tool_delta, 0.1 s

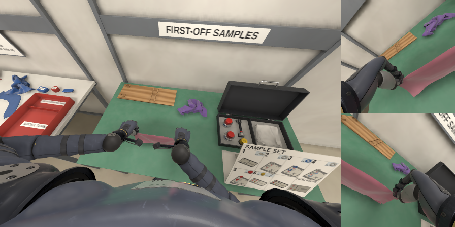R 44 632 239, 2 99 13, 16 -13 98, 0, tips 15 39 125, 22 48 125, 7 49 125, -10 43 56, -22 42 51. L -201 631 280, 2 99 13, -15 13 -98, 0, tips 14 -38 125, 23 -47 124, 6 -47 125, -10 -42 56, -22 -42 51. Base. Head 6 57. Camera 1636, 0 84 54, 100 0 0

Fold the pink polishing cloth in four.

R500515512505500500500t504530485i497487493m498488492r499500500l501500500 L500485511495500500501t504470486i496513494m499514491r500500500l501500500 B500500500 E501500
